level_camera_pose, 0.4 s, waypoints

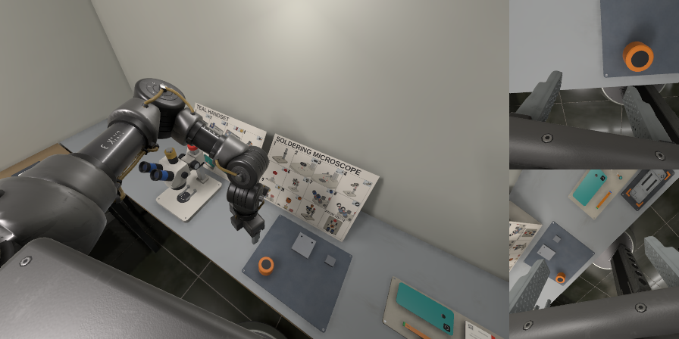R 501 255 99, 0 100 0, 34 0 -94, 110. L -24 636 307, 0 100 0, 62 0 -78, 71. Base. Head 20 48. Camera 1624, 0 74 67, 100 0 0
R625564275500600500534500406110 L494659327500600500562500422071 B500500500 E500500

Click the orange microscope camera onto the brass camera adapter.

L510687312500600500561500421071
